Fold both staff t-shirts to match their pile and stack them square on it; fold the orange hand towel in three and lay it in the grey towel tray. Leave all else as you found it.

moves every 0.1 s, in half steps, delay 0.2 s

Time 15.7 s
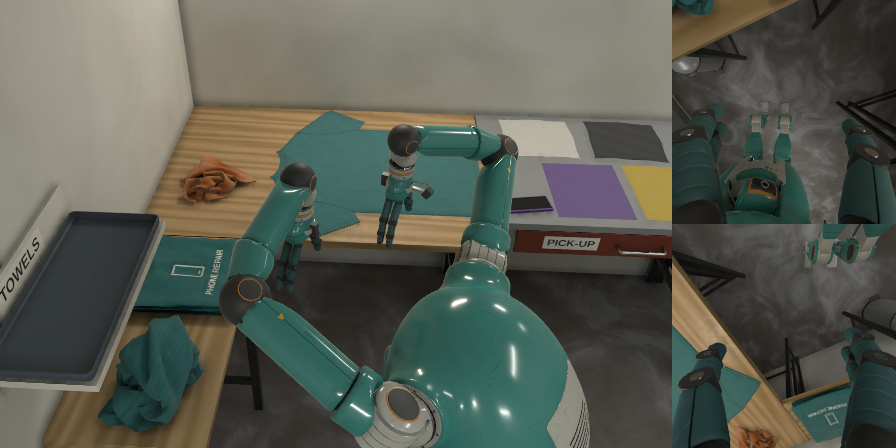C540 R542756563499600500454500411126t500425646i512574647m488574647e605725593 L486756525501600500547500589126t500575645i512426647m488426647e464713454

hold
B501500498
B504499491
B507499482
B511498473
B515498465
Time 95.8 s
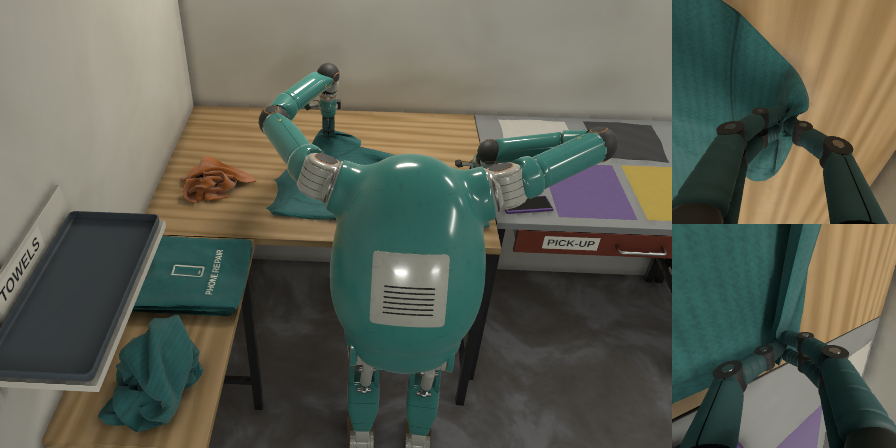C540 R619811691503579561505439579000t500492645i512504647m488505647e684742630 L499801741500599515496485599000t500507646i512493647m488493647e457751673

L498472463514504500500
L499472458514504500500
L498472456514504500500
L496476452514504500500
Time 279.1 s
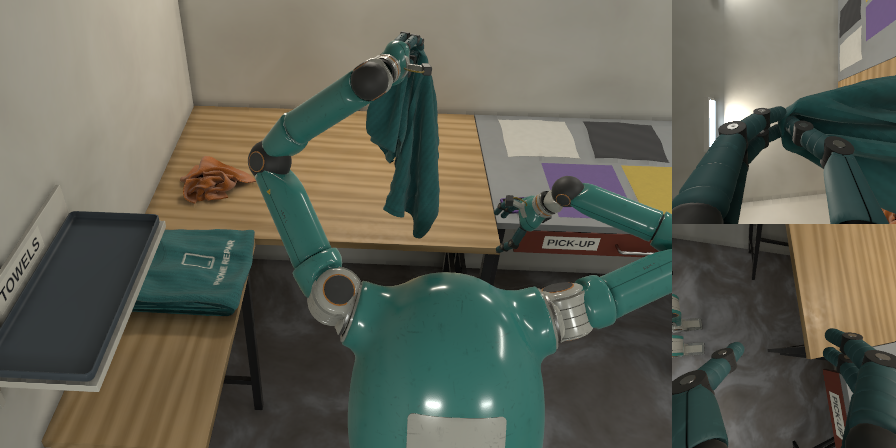C540 R612773577449577538517465592090t500446645i512553647m488553647e697735507 L547656587546514588494599488000t500508646i512494648m488493647e469701546

R496508502500496533500
R496508502501496534500
R496508502500494536500
R496508502499494535500
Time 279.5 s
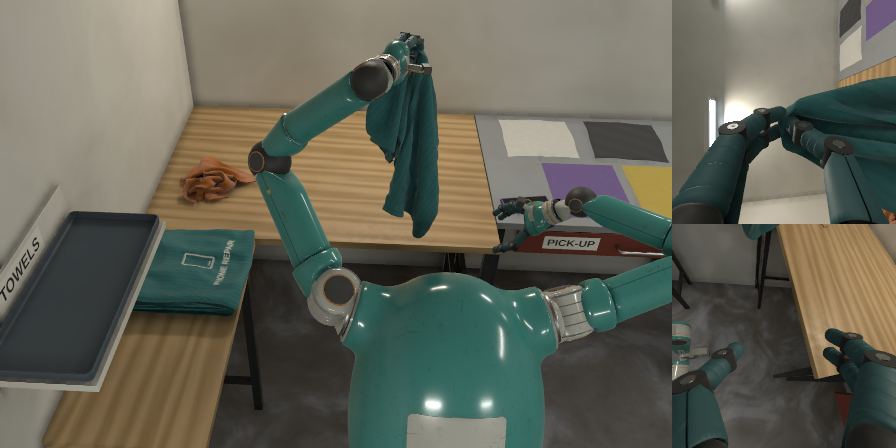C540 R610774577432563536521470593090t500446645i512553647m488553647e699733499 L547656587546514588494599488000t500508646i512494648m488493647e469701546

R496510502500494533500
R496510502501494534500
R493510503500494536500e509548501
R492508502500494536500e513582499
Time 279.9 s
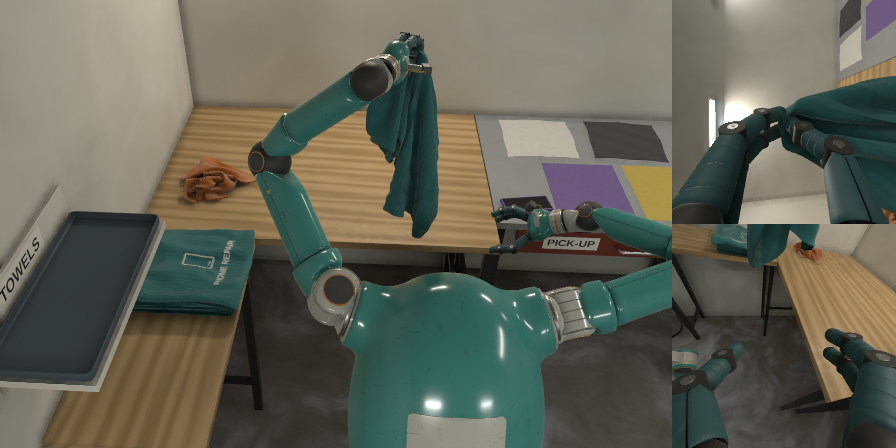C540 R609776578415541532524477594090t500446645i512553647m488553647e700736498 L547656587546514588494599488000t500508646i512494648m488493647e469701546

R493508500500494536500e511604498 Lt500473484
R494506501501494534500e504614493
R494508501500496533500e494616494
R494510501500496533500e486616493
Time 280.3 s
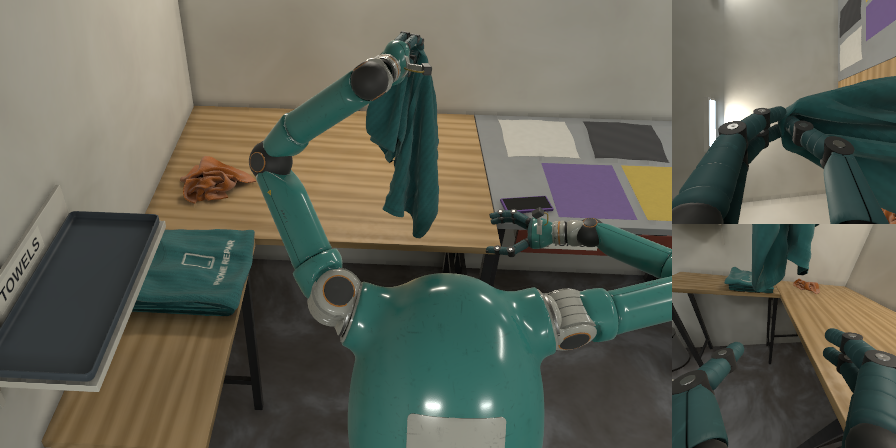C540 R607777578406517528525483595090t500446645i512553647m488553647e701756498 L547655587546513588494599488000t500508646i512494648m488493647e469701547

R494512501500494533500e478610497
R492508502501494532500e471606497
R492506502499494531500e463600497
R493506500500494529500e457594496
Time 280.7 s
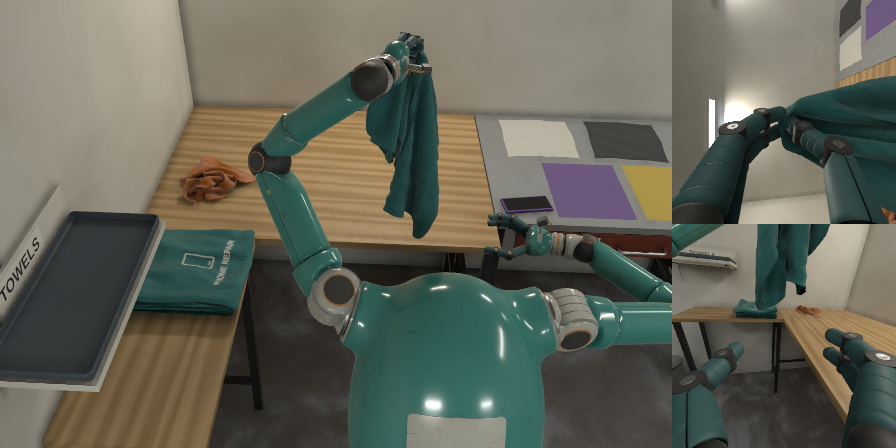C540 R606778578403494524525489596090t500446645i512553647m488553647e697780497 L547656587546514588494599488000t500508646i512494648m488493647e469701547

R494508501500496529500e453588495
R494508501500496526500e450582496
R494506501500496526500e447574496
R494506501501496524500e446568498
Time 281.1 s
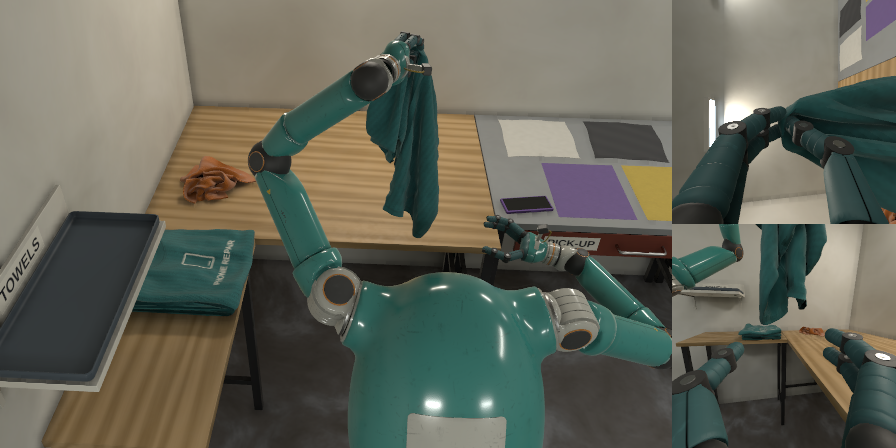C540 R605779578405477521523494597090t500446645i512553647m488553647e687799496 L547656587546514588494599488000t500508646i512494648m488493647e469701546

R494506501499496523500e445562500
R494504501500496522500e443556499
R494502501501496520500e442548500
R494504501501498517500e448540499
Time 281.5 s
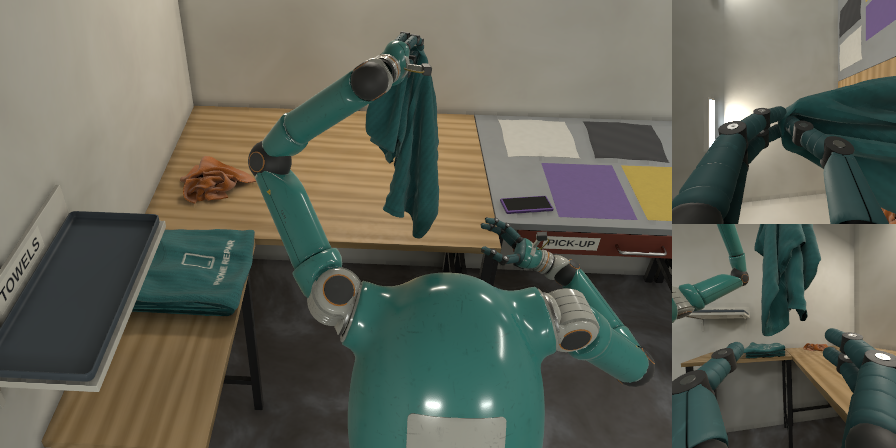C540 R604780579410460518520498598090t500446645i512553647m488553647e675812495 L547656587546514588494599488000t500508646i512494648m488493647e469701546

R496504502500498512500
hold
R500500500500500500500
hold
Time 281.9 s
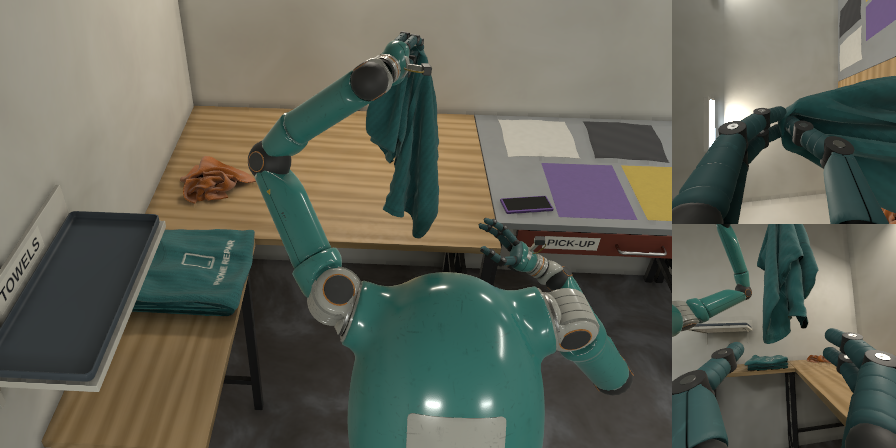C540 R604781579414453517519500598090t500446645i512553647m488553647e668818496 L547656587546514588494599488000t500508646i512494648m488493647e469701546

hold
R487500491500508500500t500507500i500493500m500494500e479518481
R472502484501516503500t500512500i500488500m500488500e458536462
R464502481502522504500e444542451
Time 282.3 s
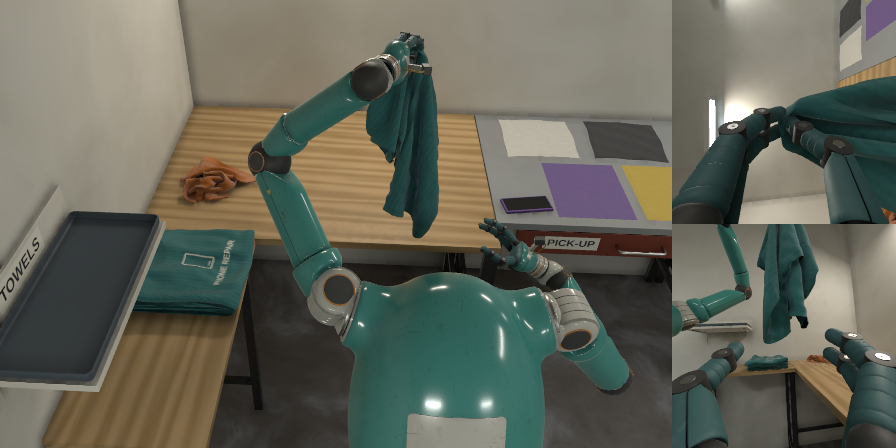C540 R602781578414453520523500597084t500449645i512550647m488550647e667819494 L547656587546514588494599488000t500508646i512494648m488493647e469701546

R459502478502526504500t500505500i500497500m500497500e436540444
R456504476502530504500t500496500i500498500m500498500e437534439
R453506474504530505500t500497500i500498500m500498500e439526436
R451504473504532505500t500501500e435522435
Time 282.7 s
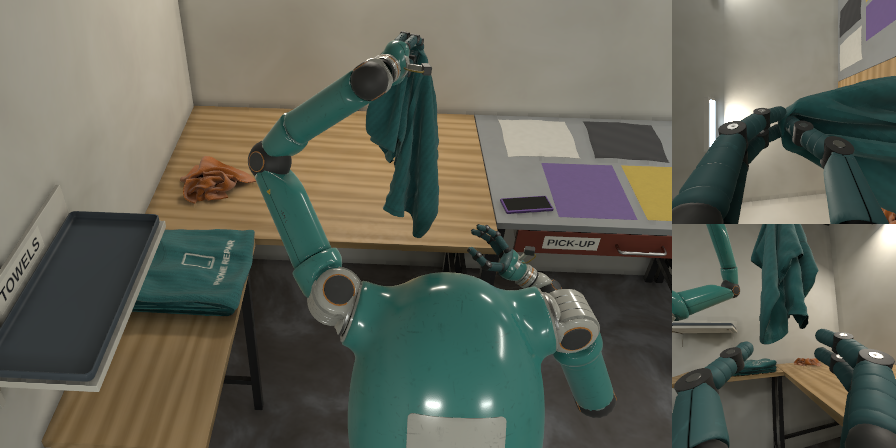C540 R594782574420450534539500592070t500456646i512543647m488543647e654828482 L547656587546514588494599488000t500508646i512494648m488493647e469701546

R448502473502532504500t500504500e429518434
R448504473502532504500t500507500i500495500m500495500e421512434
R452504475504530505500t500516498i500487498m500487498
R456504476502528504500t500504500i500497500m500497500
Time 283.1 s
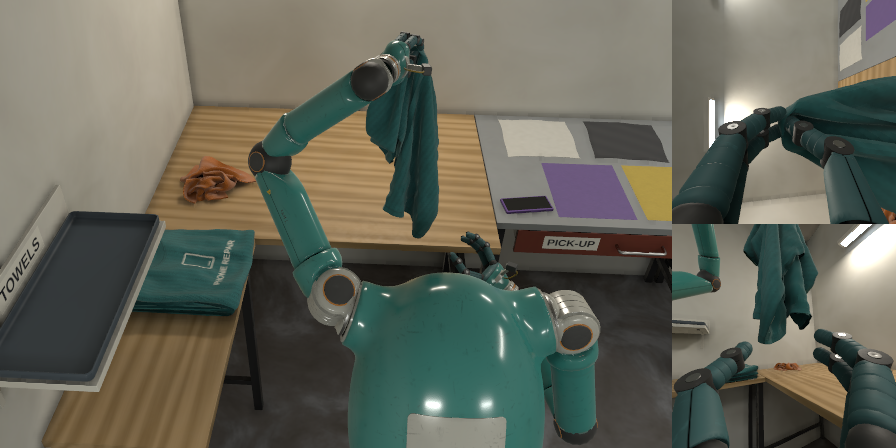C540 R583783569432446550560499580066t500457646i512540647m488540647e638832468 L547656587546514588494599488000t500508646i512494648m488493647e469701546

R458504477503526502500t500497500i500504500m500504500
R461504479503524502500
R467502485501520503500m500505500
R481500492
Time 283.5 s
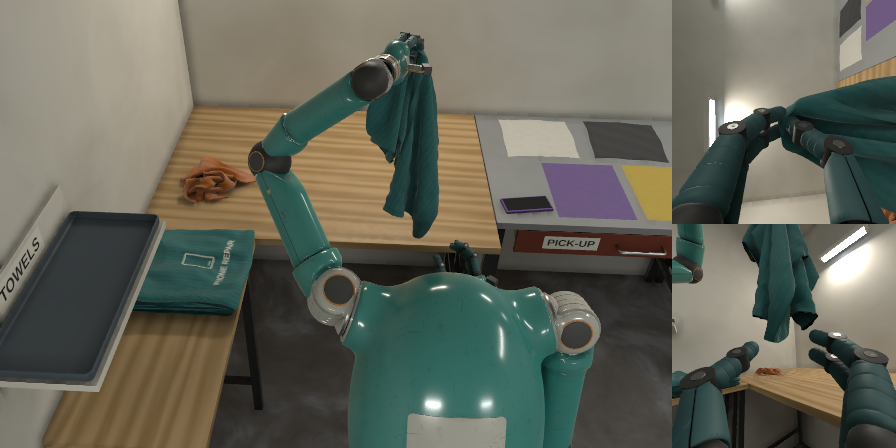C540 R574784564446443563576500565063t500459645i512539646m488539647e619830455 L547656587546514588494599488000t500508646i512494648m488493647e469701546

R495500497500502500500
hold
hold
hold
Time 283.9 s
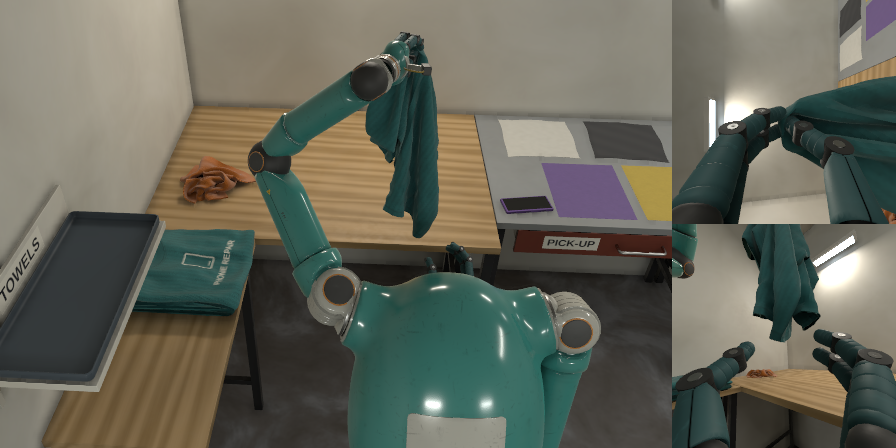C540 R572784563448443564578500563065t500458645i512540646m488540646e614829452 L548656587546514588494599488000t500508646i512494648m488493647e469701546

hold
hold
hold
hold
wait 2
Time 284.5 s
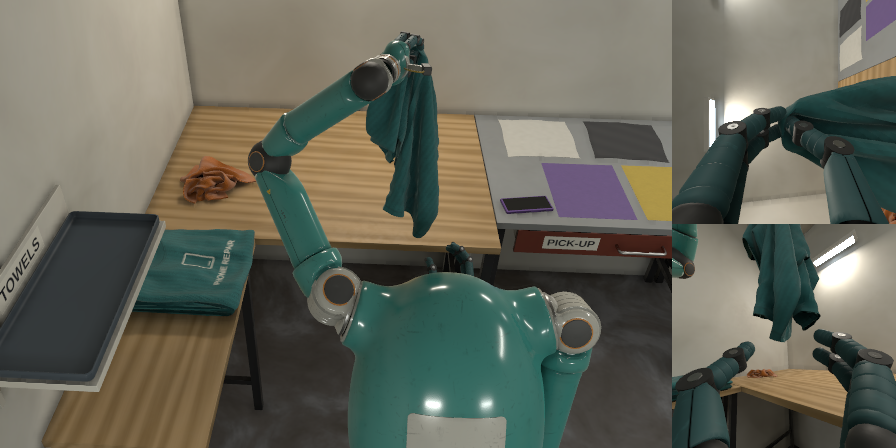C540 R572784563448443564578500563065t500458645i512540646m488540646e614829452 L547656587546514588494599488000t500508646i512494648m488493647e469701546

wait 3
R492492509
R482484520
R475478527502500501500
R471476529
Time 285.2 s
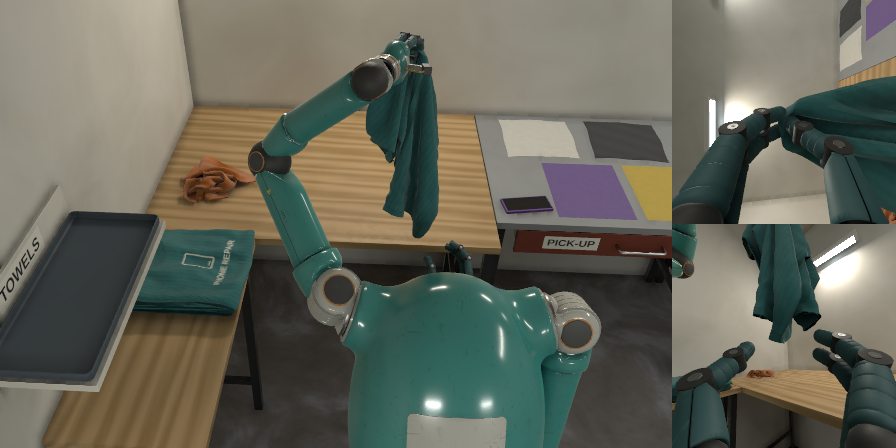C540 R571782565448443564578500563065t500458645i512540646m488540646e614830455 L547656587546514588494599488000t500508646i512494648m488493647e469701546

R470474531
R471472533
R471472533
R471474529
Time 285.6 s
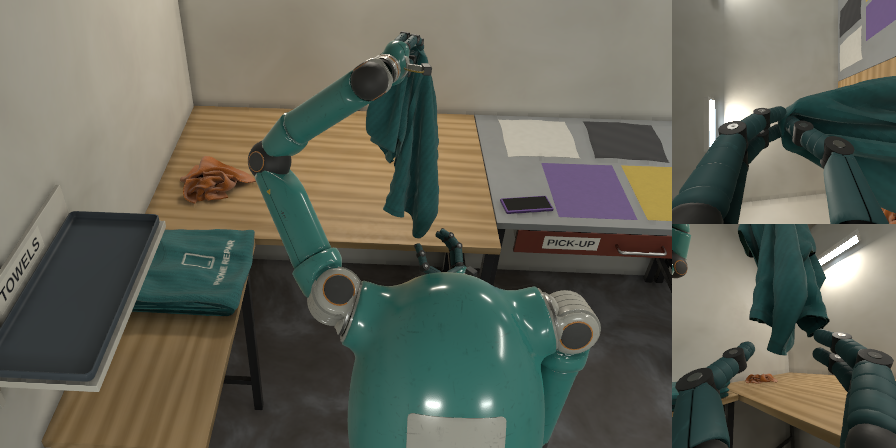C540 R564776572448442563578500563065t500458645i512540646m488540646e613832465 L547656587546514588494599488000t500508646i512494648m488493647e469701546

R475478527
R478482522
R488490511
hold
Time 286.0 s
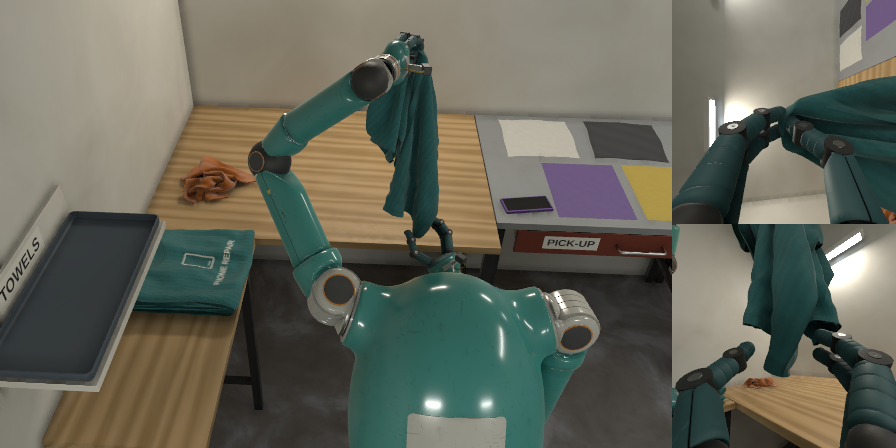C540 R558771578448442563578500563065t500458645i512540646m488540646e613833475 L547656587546514588494599488000t500508646i512494648m488493647e469701546

R500500500
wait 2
Rt500501500i500499500m500499500
Rt500505500i500495500m500495500
hold
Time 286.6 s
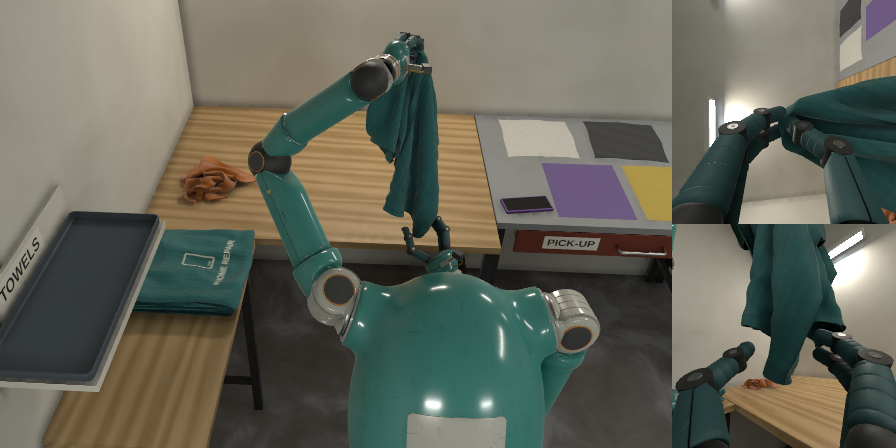C540 R558771578448443564578500563063t500459645i512539646m488539646e613833476 L547656587546514588494599488000t500508646i512494648m488493647e469701546

Rt500505500i500495500m500495500
Rt500505500i500495500m500495500
Rt500505500i500495500m500495500
Rt500505500i500495500m500495500
Rt500505500i500495500m500495500
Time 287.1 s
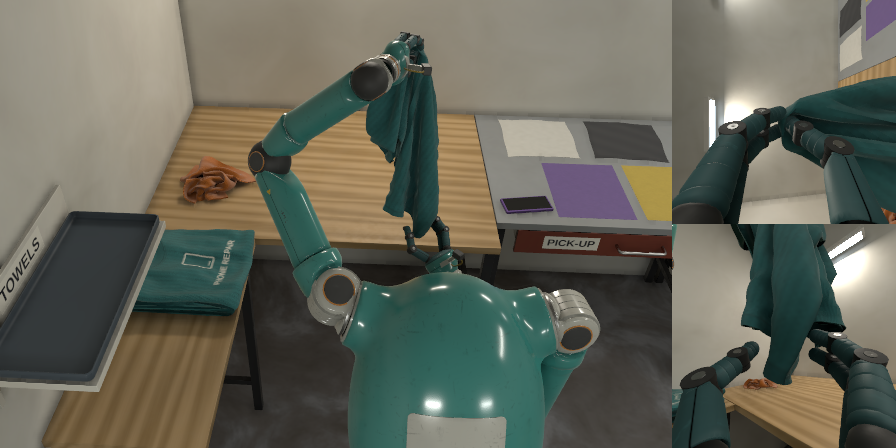C540 R558771578448443564578500563051t500466645i512533646m488533647e613833476 L547656587546514588494599488000t500508646i512494648m488493647e469701546

Rt500505500i500495500m500495500
Rt500505500i500495500m500495500
Rt500505500i500495500m500495500
Rt500505500i500495500m500495500
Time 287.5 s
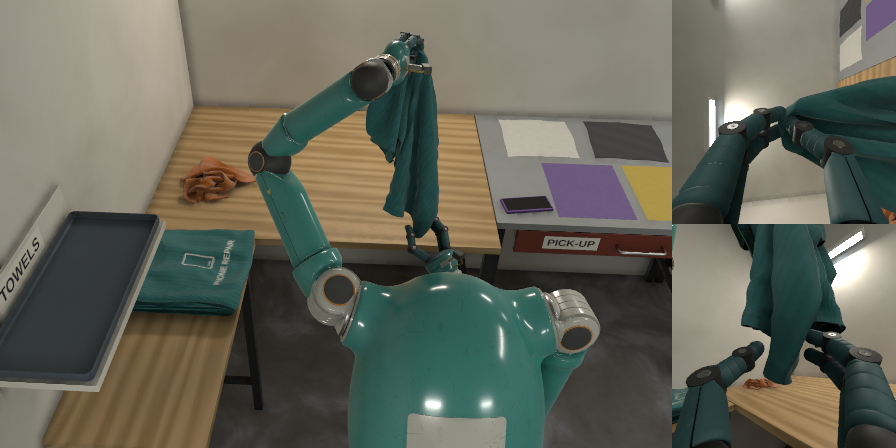C540 R558771578448443564578500563040t500471645i512528646m488528647e613833476 L547656587546514588494599488000t500508646i512494648m488493647e469701546

Rt500505500i500495500m500495500
Rt500505500i500495500m500495500
Rt500505500i500495500m500495500
Rt500505500i500495500m500495500
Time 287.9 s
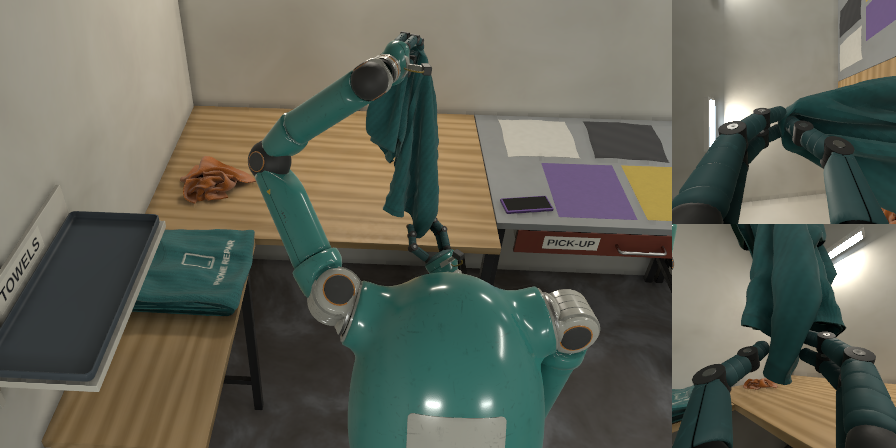C540 R558771578448443564578500563030t500477645i512523646m488523647e613833476 L547656587546514588494599488000t500508646i512494648m488493647e469701546

Rt500505500i500495500m500495500
Rt500505500i500495500m500495500
Rt500505500i500495500m500495500
Rt500505500i500495500m500495500
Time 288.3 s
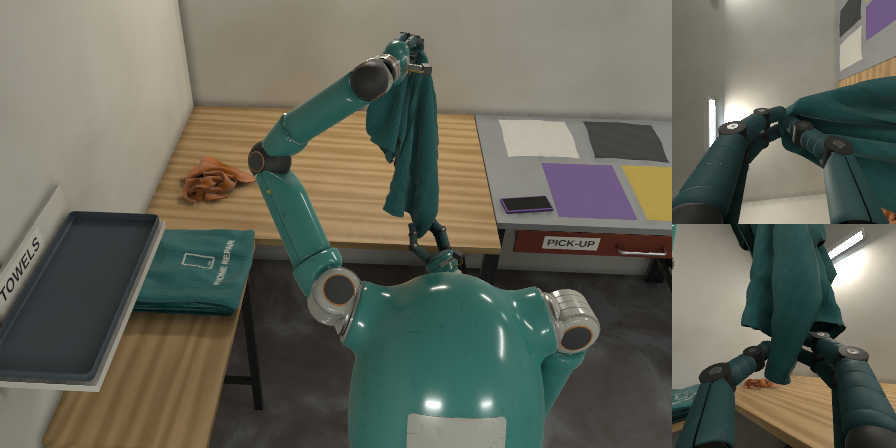C540 R558771578448443564578500563018t500482645i512517646m488518647e613833476 L547656587546514588494599488000t500508646i512494648m488493647e469701546

Rt500505500i500495500m500495500
Rt500505500i500495500m500495500
Rt500505500i500495500m500495500
Rt500505500i500495500m500495500
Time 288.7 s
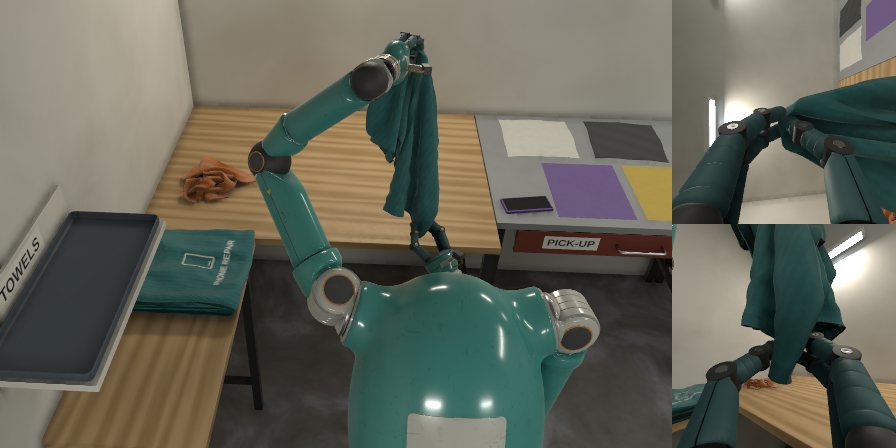C540 R558771578448443564578500563005t500489645i512511647m488511647e613833476 L547656587546514588494599488000t500508646i512494648m488493647e469701546

Rt500505500i500495500m500495500
Rt500505500i500495500m500495500
Rt500506499i500494499m500494499
Rt500503499i500493499m500493499
Rt500504498i500496498m500496498
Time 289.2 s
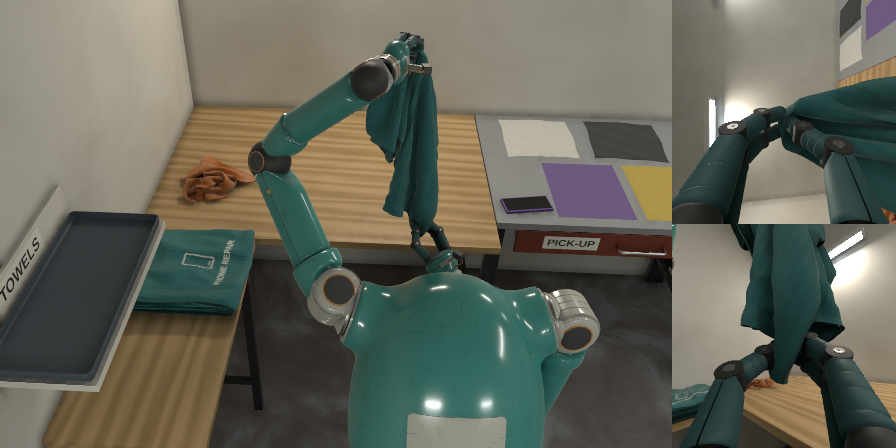C540 R558771578448443564578500563000t500492647i512507648m488507648e613833476 L547656587546514588494599488000t500508646i512494648m488493647e469701546

Rt500514493i500489495m500489495
Rt500524487i500482491m500482491
Rt500529483i500478488m500478488
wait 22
R510494499503500492500 L497502501
R520490499505502484500 L494504501500502500500
R527488499508502481500 L495506504
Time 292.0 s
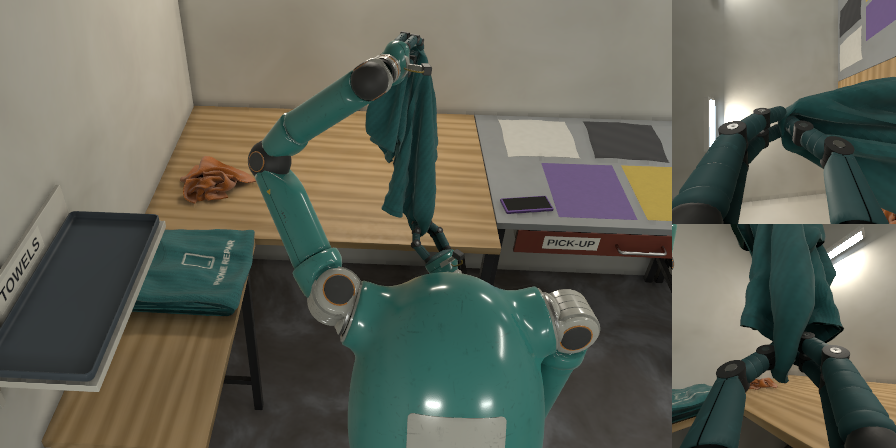C540 R559770578446444563578496563000t500494646i512505647m488506647e616834477 L547656587546514588494599488000t500508646i512494648m488493647e469701546

R527486499509502479500e623490557 L492508504499502502500
R527482499509504479500e658468580 L491508503
R528480497508504477500e672438595 L492508504497502501500
R531478497509504475500e662412592 L492510504
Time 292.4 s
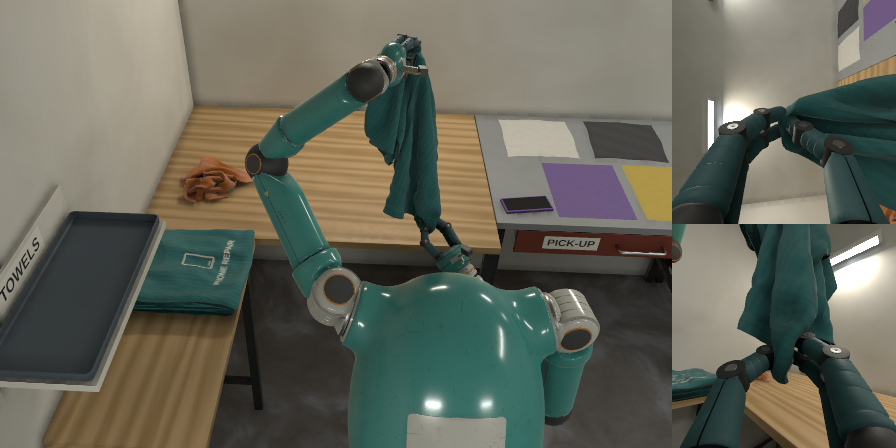C540 R564767578440448561578482560000t500494646i512505647m488506647e643831490 L545657587547514587493599488000t500508646i512494648m488493647e467703546

R533478500510504473500e637400576 L489510505500502500500
R535474501509504472500e615394559 L488514504500502500500
R534472499510504471500e597390545 L489514505499502502500
R534468499511506469500e587384536 L489514505499504502500
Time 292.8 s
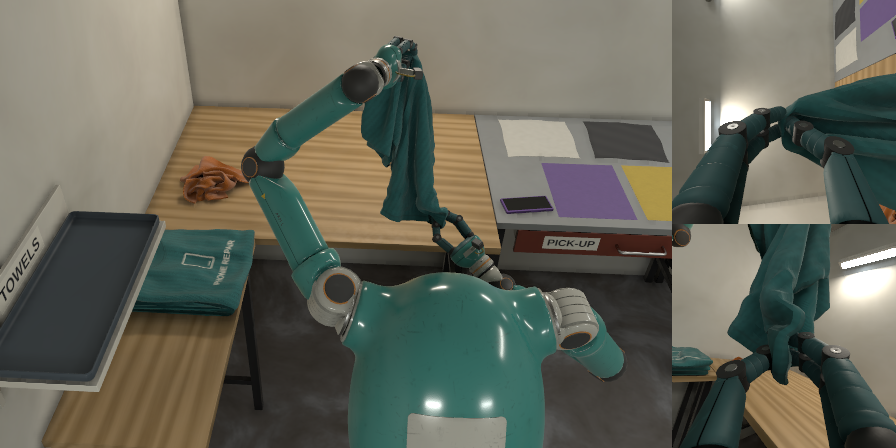C540 R572761578432457559573461555000t500494646i512505647m488506647e673810507 L543660588548515586493599487000t500508646i512494648m488493647e464705546

R536466500512506467500 L488516507497504501500
R534464499512506467500 L487516506
R534462499512506467500 L488518507499502502500
R533460500514506468500 L488518507499502502500
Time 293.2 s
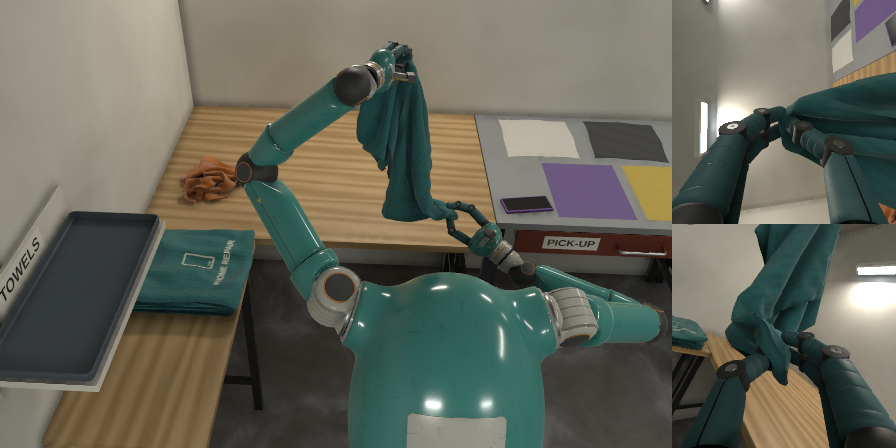C540 R580754577426469559564439548000t500494646i512505647m488506647e690784512 L541664590550517585492599485000t500508646i512494648m488493647e461708546

R532458502515504469500e532410478 L488518507497502501500
R530456505517504471500e525422473 L488520507496500502500
R531456508517506471500e519414474 L487520508496500502500
R530452513517506471500 L487522508
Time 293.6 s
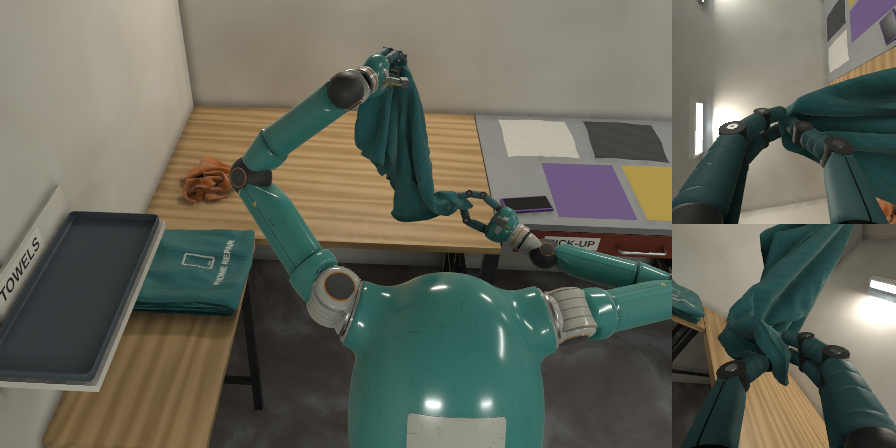C540 R586746578422478559551423539000t500494646i512505647m488506647e698762509 L539668591551519584490598484000t500508646i512494648m488493647e458711545

R531450515517506471500t500526484 L488522507496500502500
R528448519519506472500 L488522507
R526450519518506473500 L488522507498500503500
R525450521515504474500 L488522507
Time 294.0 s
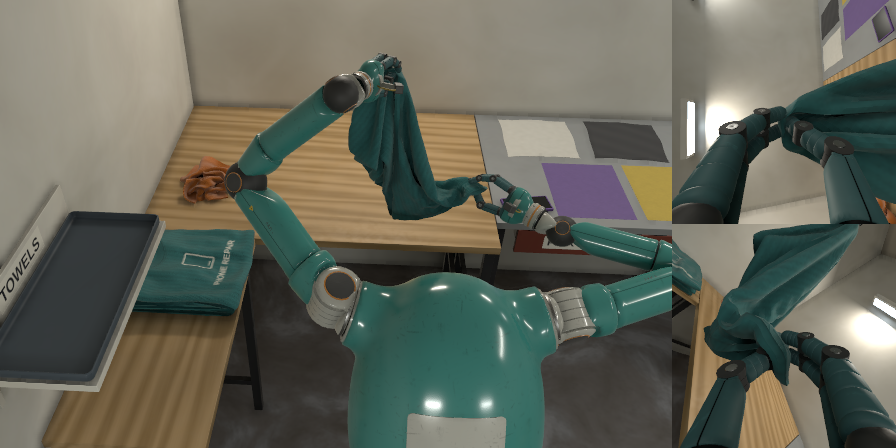C540 R592736581421488560534410526000t500494646i512505647m488506647e700743503 L536672593550521584489598482000t500508646i512495648m488493647e455714545

R523452523514504476500i500480489 L488520507497500501500
R518462519512504482500 L491518506497500501500
R513472513509504487500 L495512504
R509480511505502489500 L498510503499500502500
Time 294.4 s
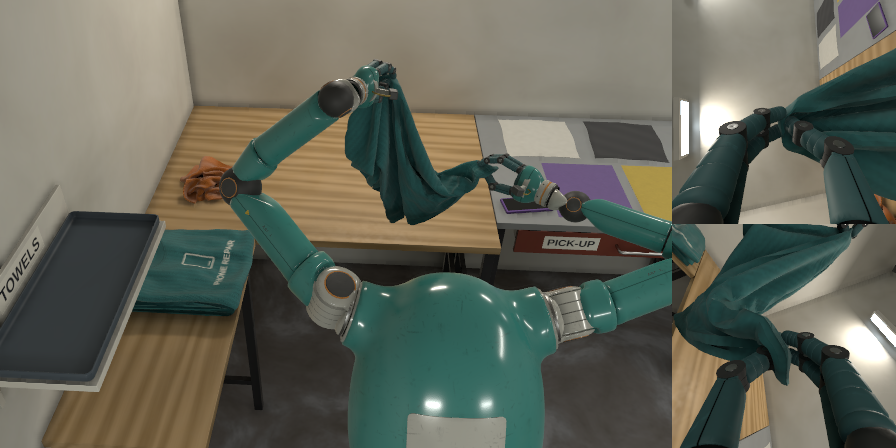C540 R596726585422495562518403515000t500494646i512505647m488506647e698732499 L534677594550523583488597480000t500508646i512495648m488493647e452717544

R509480508507502490500 L496508502
R509480508507502490500 L496508502
R507482507506502492500e496480495 L497506501
R506484506503502492500e495480497 L496506502497500501500
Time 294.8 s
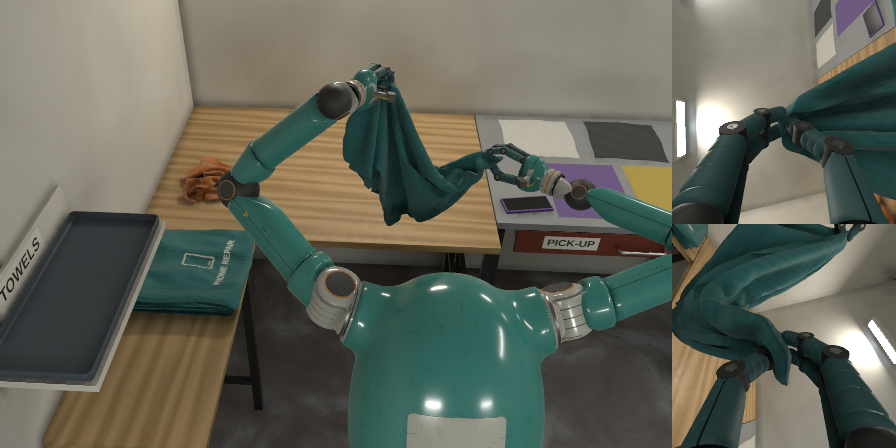C540 R599722587422498563511401510000t500494646i512505647m488506647e698727498 L533679595550524583487597480000t500508646i512495648m488493647e451718543

R506484506503502495500e495484497 L496506502
R507484507504502493500e497488498 L496506502
R506484506504502493500 L497504501
R507486507503502492500 L497506501
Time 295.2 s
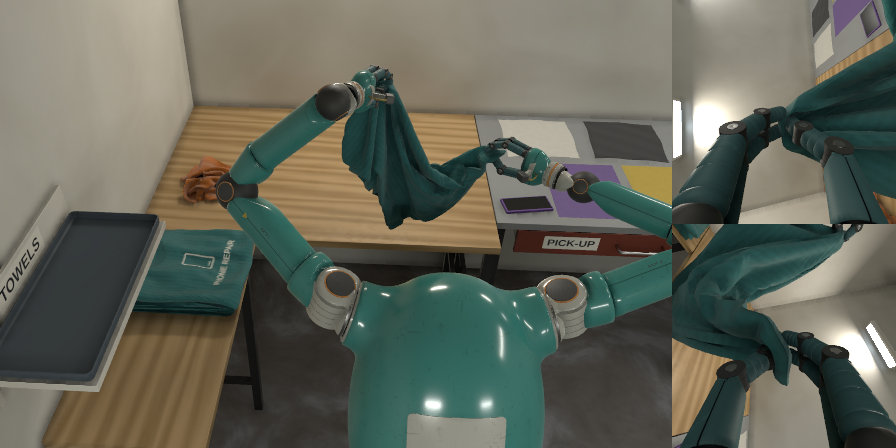C540 R600718589423500564505400506000t500494646i512505647m488506647e697724498 L532681595550525583487597478000t500508646i512495648m488493647e450718543

R509476511505502489500 L496512502
R510470514507502486500 L495512504499500502500
R506482509506502492500 L498508503
R503494502 L499502502
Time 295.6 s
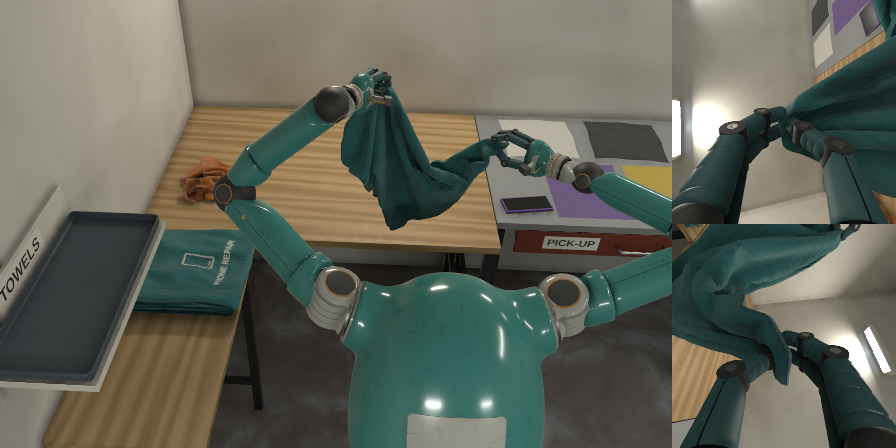C540 R601714591424503565498400503000t500494646i512505647m488506647e696723498 L531683596550526583487597478000t500508646i512495648m488493647e449719542

hold
hold
hold
hold
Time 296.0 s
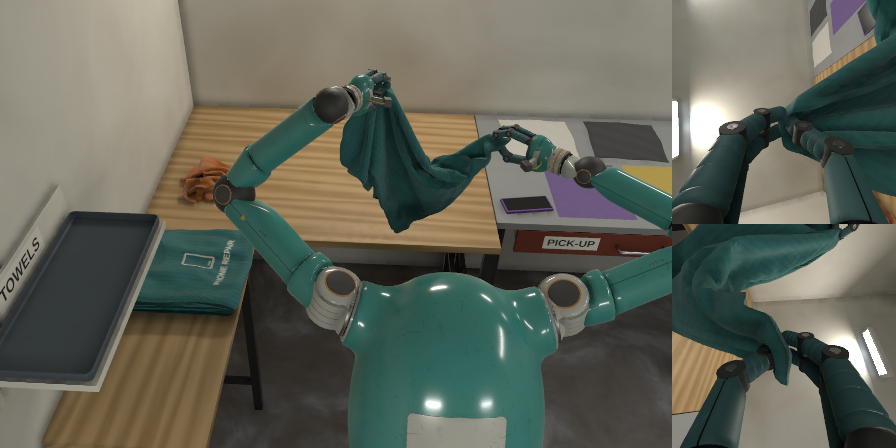C540 R602713591424503565498400502000t500494646i512505647m488506647e696723498 L531683596550526583486597478000t500508646i512495648m488493647e449720542

hold
hold
hold
R497480498498504496500 L499510497497500501500
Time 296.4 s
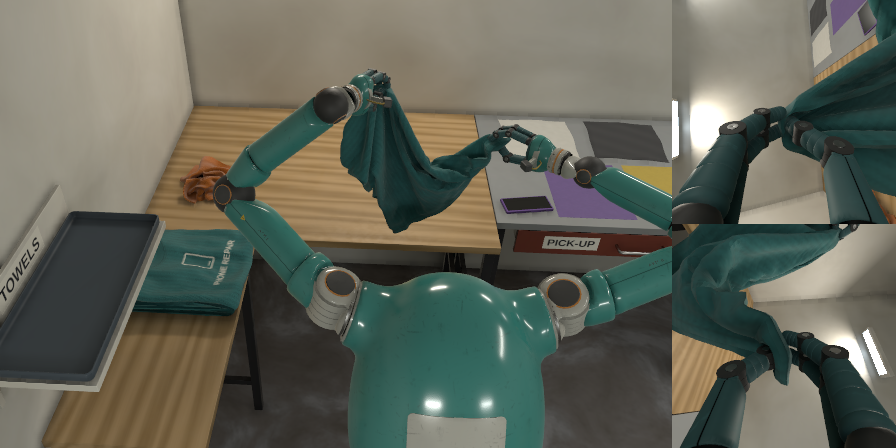C540 R602713591424503565498400502000t500494646i512505647m488506647e696723498 L531683596550526583486597478000t500508646i512495648m488493647e449720542

R495458497493508493500 L501522496493502503500
R495444497491514492500e490476508 L501532496491502506500
R495438497489516491500 L501536496488502507500
R496428495489518491500 L502540494487502508500
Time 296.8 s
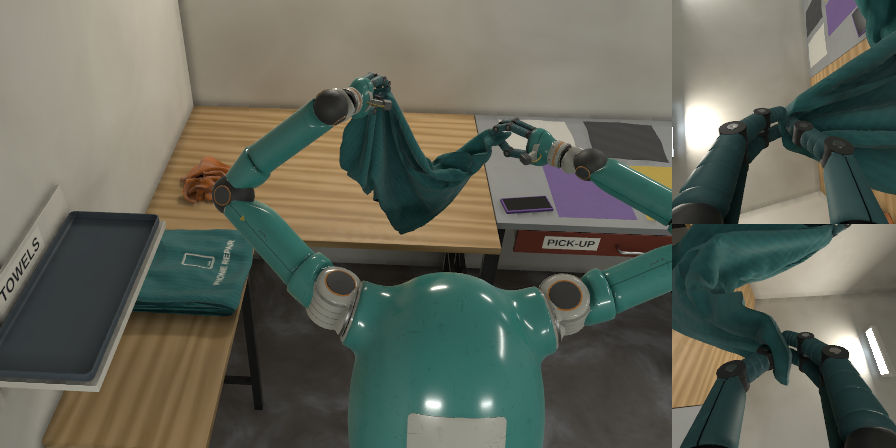C540 R601704591430510571493401507000t500494646i512505647m488506647e695720500 L531688595550531581483595473000t500508646i512495647m488493647e448720542

R493426496488520490500e477466535 L503542492487502508500
R489420495486522488500e469460547 L504546491487502508500
R487420494486522488500e461458556 L502548489486502507500
R486416493489522491500e454454556 L505552489485504509500e493504496
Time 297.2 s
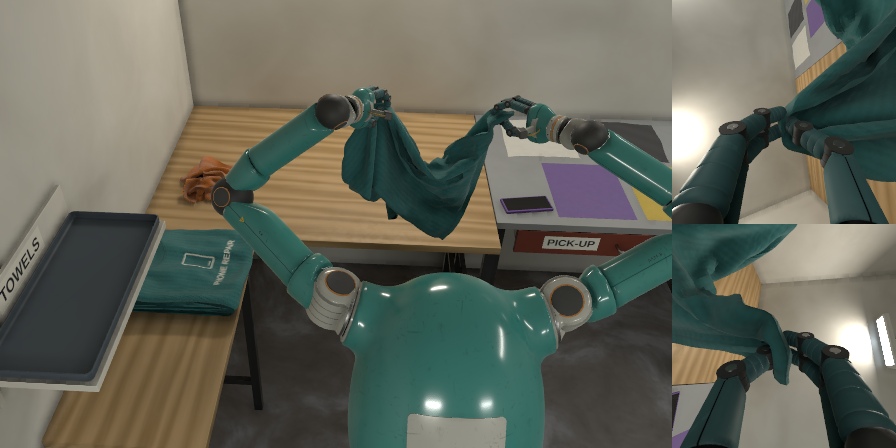C540 R600688590442522579487403518000t500494646i512505647m488506647e690712507 L532698593549542577478591465000t500508646i512495647m488493647e447722542

R484418492491522492500e446452556 L508552488483506511500
R481418490493522496500e440452554 L510550488483506511500
R475422491495522497500e433454554 L516550487482506512500
R472424491497520498500e426454550 L520548487484506513500
